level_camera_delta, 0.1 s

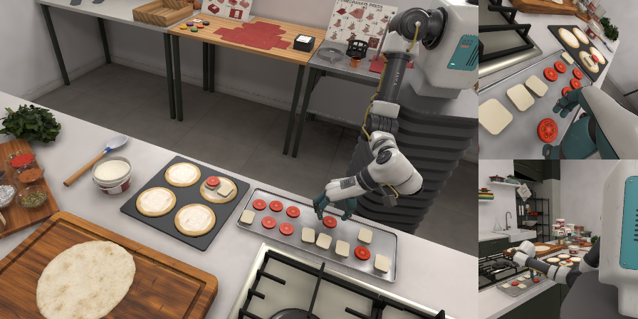R 313 719 628, 0 100 0, -99 0 13, 51, tips 15 13 125, 24 80 126, 7 80 125, -10 40 66, -21 39 60. Base. Camera 758, 4 64 77, 100 -6 0

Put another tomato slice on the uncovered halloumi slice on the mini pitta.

R500503500500500500501t500499500i500500500m500501500r500500500l500500499 B500500500
